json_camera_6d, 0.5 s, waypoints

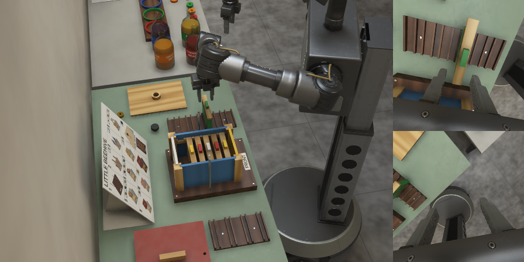R 142 -459 2187, 3 68 73, 34 -70 63, 70. L 38 -138 2102, 3 69 73, 98 -15 9, 40. Base. Camera 2382, -3 -68 -73
{"right": {"position": [0.142, -0.459, 2.187], "rotation": [-0.941, -0.231, 0.248, 0.338, -0.697, 0.632], "gripper": 0.070}, "left": {"position": [0.038, -0.138, 2.102], "rotation": [-0.171, -0.713, 0.680, 0.985, -0.147, 0.093], "gripper": 0.040}, "base": [0.000, 0.000, 0.000]}

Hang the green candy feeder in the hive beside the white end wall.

{"right": {"position": [0.142, -0.459, 2.187], "rotation": [-0.941, -0.231, 0.249, 0.338, -0.697, 0.632], "gripper": 0.070}, "left": {"position": [0.044, -0.142, 2.131], "rotation": [-0.171, -0.717, 0.676, 0.985, -0.145, 0.095], "gripper": 0.040}, "base": [0.000, 0.000, 0.000]}
